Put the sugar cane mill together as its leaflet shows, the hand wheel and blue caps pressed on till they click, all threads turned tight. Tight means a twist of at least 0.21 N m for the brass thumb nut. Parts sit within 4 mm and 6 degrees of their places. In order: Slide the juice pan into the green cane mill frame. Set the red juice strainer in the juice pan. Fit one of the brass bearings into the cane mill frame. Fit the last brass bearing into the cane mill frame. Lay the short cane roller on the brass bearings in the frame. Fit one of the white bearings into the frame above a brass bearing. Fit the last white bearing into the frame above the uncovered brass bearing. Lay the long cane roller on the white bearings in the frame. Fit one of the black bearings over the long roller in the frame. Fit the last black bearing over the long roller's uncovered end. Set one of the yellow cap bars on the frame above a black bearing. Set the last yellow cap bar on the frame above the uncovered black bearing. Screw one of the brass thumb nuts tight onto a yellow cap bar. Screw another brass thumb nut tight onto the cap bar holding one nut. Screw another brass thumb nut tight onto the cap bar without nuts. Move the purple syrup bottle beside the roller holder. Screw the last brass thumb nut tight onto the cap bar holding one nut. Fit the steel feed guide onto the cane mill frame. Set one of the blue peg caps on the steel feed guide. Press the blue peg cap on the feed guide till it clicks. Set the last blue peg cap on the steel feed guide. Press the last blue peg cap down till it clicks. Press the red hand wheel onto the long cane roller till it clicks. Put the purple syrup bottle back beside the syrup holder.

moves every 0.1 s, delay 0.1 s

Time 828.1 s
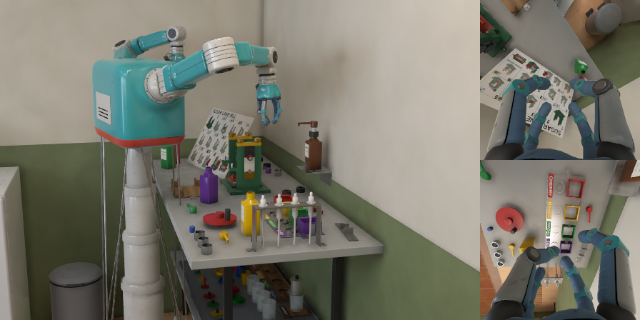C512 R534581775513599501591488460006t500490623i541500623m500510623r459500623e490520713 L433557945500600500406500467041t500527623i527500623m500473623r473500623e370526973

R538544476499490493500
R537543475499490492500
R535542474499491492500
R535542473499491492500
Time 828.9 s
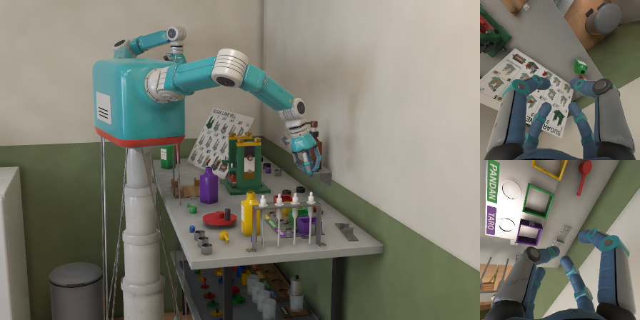C512 R570622751536593504593465490006t500490623i541500623m500510623r459500623e498530717 L433557945500600500406500467041t500527623i527500623m500473623r473500623e370526973

R536541474497491492500
R535543473497492492500
R536542474497492492500
R534540476497492493500
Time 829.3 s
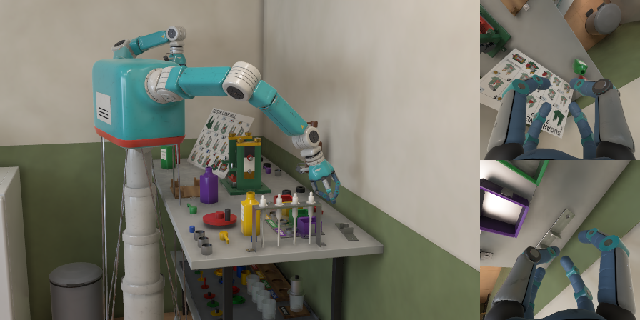C512 R586641740545589505589455504006t500490623i541500623m500510623r459500623e507543724 L433557945500600500406500467041t500527623i527500623m500473623r473500623e370526973

R527531482498494494500
R518521487499496496500
R509510493499498497500
hold
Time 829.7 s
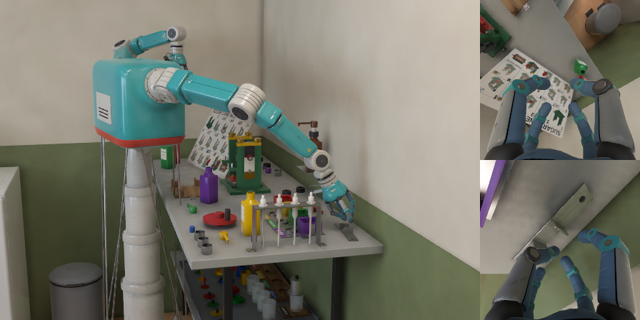C512 R592649735550587505586450509006t500490623i541500623m500510623r459500623e509557728 L433557945500600500406500467041t500527623i527500623m500473623r473500623e370526973

hold
hold
R498502499
R497507498
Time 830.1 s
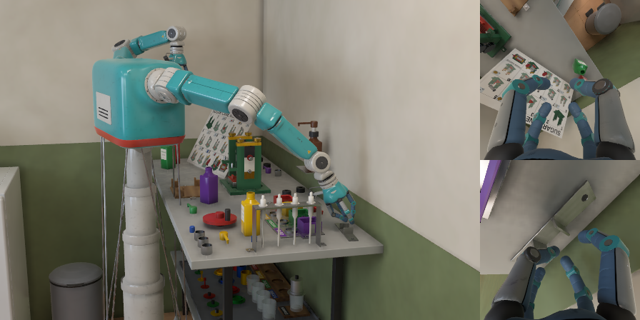C512 R592650735550586505586450509006t500490623i541500623m500510623r459500623e509557728 L433557945500600500406500467041t500527623i527500623m500473623r473500623e370526973

R496513499500499500500
R497516500
R498516500
R499511499
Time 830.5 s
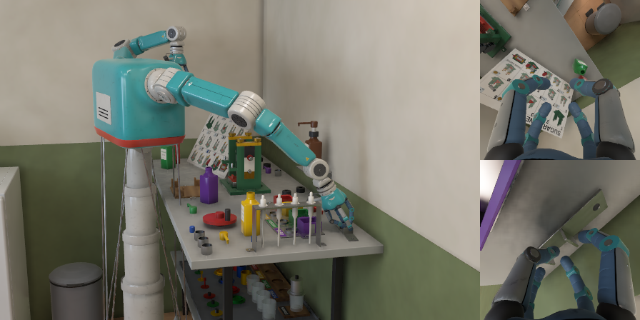C512 R591656735550587505586450510006t500490623i541500623m500510623r459500623e509563729 L433557945500600500406500467041t500527623i527500623m500473623r473500623e370526973

R499505500
hold
R499500500t500497501
Rt500495502
